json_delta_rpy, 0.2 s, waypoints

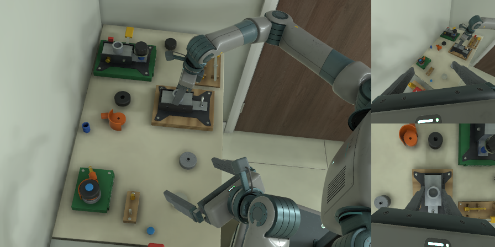R 665 -224 850, 21 2 -98, 11 -99 0, 54. L 493 236 1193, 62 -39 -68, -54 -84 0, 128. Base. Camera 451 649 2049, 11 -54 -84, -94 -32 8

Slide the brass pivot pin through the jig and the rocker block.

{"right": {"position": {"x": -0.4, "y": -0.2, "z": 4.6}, "rotation": {"roll": 0.1, "pitch": 0.0, "yaw": 0.0}}, "left": {"position": {"x": -0.1, "y": 0.0, "z": 0.1}, "rotation": {"roll": 0.0, "pitch": -0.1, "yaw": 0.0}}, "base": {"forward": -0.1, "left": 0.1, "turn_left": 0.0}}
